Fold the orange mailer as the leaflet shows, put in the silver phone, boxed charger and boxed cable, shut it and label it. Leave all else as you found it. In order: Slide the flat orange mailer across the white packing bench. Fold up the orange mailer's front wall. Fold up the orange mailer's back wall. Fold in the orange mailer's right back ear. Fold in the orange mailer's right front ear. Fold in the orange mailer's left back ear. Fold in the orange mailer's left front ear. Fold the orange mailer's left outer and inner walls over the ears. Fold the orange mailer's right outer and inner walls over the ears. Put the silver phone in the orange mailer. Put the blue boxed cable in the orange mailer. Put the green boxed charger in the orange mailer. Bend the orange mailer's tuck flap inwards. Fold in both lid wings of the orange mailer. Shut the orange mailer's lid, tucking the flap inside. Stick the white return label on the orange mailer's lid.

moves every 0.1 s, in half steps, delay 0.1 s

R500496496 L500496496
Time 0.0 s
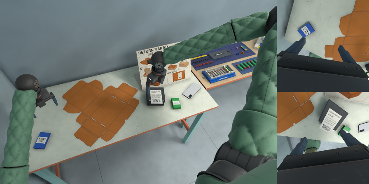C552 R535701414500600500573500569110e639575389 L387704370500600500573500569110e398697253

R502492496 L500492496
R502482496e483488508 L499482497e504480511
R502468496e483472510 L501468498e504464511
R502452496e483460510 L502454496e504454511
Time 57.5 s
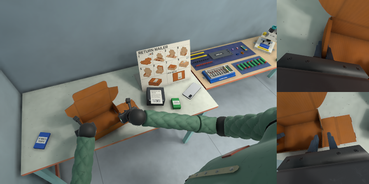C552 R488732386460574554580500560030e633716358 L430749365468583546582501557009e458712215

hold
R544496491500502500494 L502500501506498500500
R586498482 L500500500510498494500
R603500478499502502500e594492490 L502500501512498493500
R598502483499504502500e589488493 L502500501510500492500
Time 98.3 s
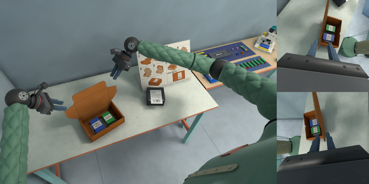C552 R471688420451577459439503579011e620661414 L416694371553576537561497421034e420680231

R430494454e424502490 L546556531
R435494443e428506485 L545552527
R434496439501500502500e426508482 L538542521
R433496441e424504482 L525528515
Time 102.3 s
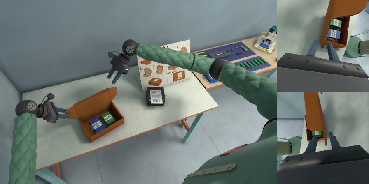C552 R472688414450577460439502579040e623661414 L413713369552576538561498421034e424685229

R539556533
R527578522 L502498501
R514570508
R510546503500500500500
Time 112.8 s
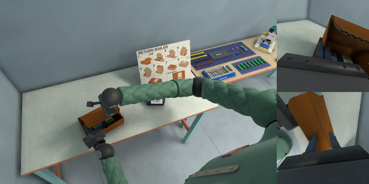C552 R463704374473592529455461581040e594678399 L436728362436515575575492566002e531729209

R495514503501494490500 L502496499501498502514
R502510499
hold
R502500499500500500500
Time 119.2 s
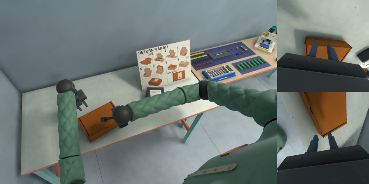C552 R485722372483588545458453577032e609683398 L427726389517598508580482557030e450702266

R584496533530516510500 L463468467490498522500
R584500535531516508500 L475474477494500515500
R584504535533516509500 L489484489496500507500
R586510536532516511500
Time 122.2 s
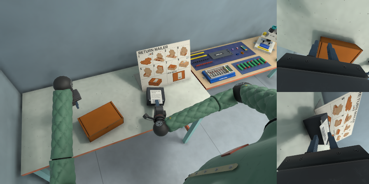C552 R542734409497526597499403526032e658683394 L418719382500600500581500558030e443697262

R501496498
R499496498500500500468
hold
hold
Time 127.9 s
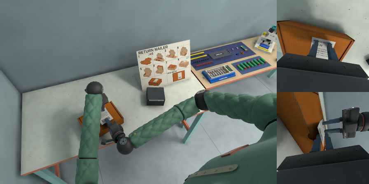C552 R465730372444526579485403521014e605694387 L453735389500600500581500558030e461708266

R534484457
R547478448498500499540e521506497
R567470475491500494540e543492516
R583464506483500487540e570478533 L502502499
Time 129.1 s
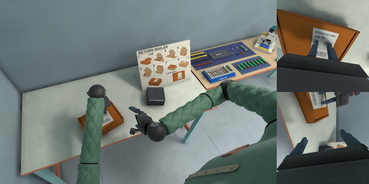C552 R506713370452556567467417546110e639683398 L457735383500600500581500558030e462710261

L503492497
L506482491
R501498498 L517484476
L524496463
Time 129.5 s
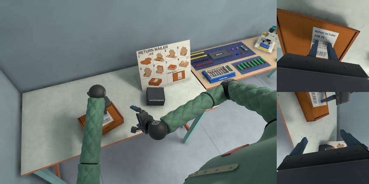C552 R507713371452557567467418547110e640683398 L458733383500600500581500558030e462711259

L520508472
L508516488
L501514496
hold
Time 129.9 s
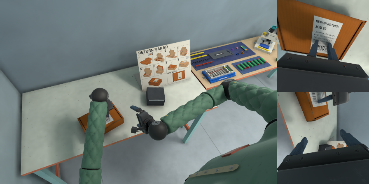C552 R507713370452557567467418547110e640683398 L462735378500600500581500558030e464713256

L501492496
L505484491
L514484477
L524494465
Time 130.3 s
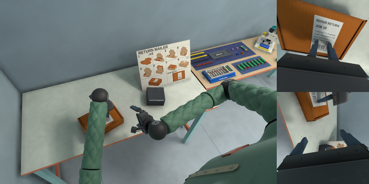C552 R507713371452557567467418547110e640683398 L462734377500600500581500558030e463713256

L520508470
L508518486
L501514498
hold
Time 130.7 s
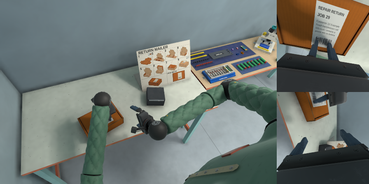C552 R507713370452557567467418547110e640683398 L465736372500600500581500558030e465714251

hold
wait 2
R499498498
hold
hold
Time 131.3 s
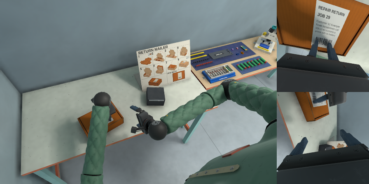C552 R507713370452557567467418547110e640683398 L465736372500600500581500558030e465714251

hold
L501486498
L499464498500500500540
L488438492501500502540e450472507
L472428482503500503540e410448495
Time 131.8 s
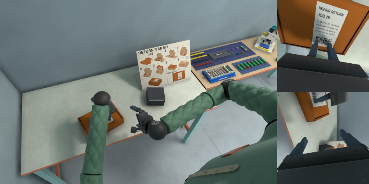C552 R507713371453557567467418547110e640683398 L465733372500600500581500558031e464714252

L444436468507500504540e380430468
L423450456509500506539e368414446
L414460450511500507500e387418434
L414462452511500505500e425442434
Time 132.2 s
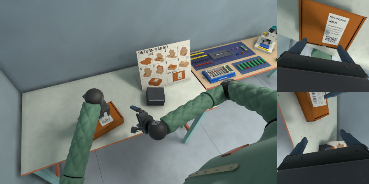C552 R507713370452557567467418547110e640683398 L452719365495600505581501558110e436696240

L415464452511500505500
L417466455509500506500
L435470464507500506500
L455478475505500505500
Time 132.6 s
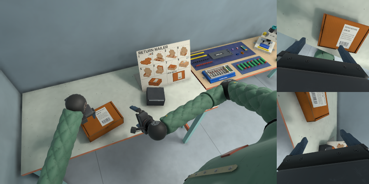C552 R506713370453557567467418547110e640683398 L436713357492599512581500558110e428690229

L480488488
hold
hold
hold
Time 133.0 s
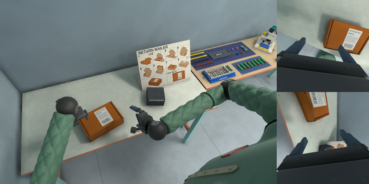C552 R506713370453557567467418547110e640683398 L429710353489598514581500558110e426687224

hold
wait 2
R504496499
hold
hold
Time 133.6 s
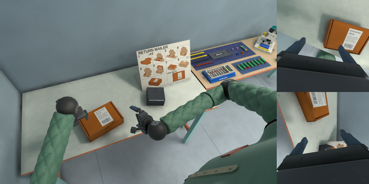C552 R506713370453557567467418547110e640683398 L429710353489598514581500558110e426687224

hold
R502498499
hold
hold
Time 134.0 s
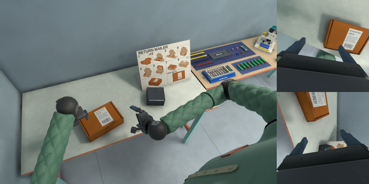C552 R507713370453557567467418547110e640683398 L430710353489598514581501558110e426687224

hold
hold
hold
hold
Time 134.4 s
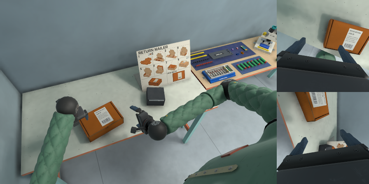C552 R507713370453557567467418547110e640683398 L430710353489598514581501558110e426687224

done
